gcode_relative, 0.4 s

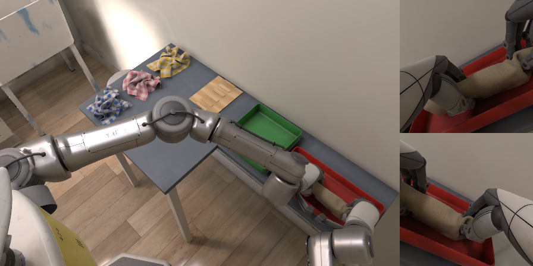R 802 -239 39, 19 19 -96, 97 14 22, 0, tips 18 48 132, 24 64 136, 6 62 135, -11 57 132. L 782 -115 28, 25 -12 -96, -95 -21 -22, 18, tips 16 -32 134, 25 -67 136, 6 -66 135, -11 -67 131. Base. Camera 309 -291 968, 26 50 -83, 83 -55 -7

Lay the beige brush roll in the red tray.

T1 G91 G1 X0.0 Y-0.4 Z-2.6 A-0.2 B1.3 C0.4 S0.0
T2 G91 G1 X0.6 Y0.3 Z-0.6 A0.1 B1.2 C0.0 S20.8
T2 M100 (thumb) -0.6 4.2 0.8
T2 M100 (index) -0.5 -6.3 0.1
T2 M100 (middle) 0.0 -3.8 0.1
T2 M100 (ring) 0.0 -2.9 0.1
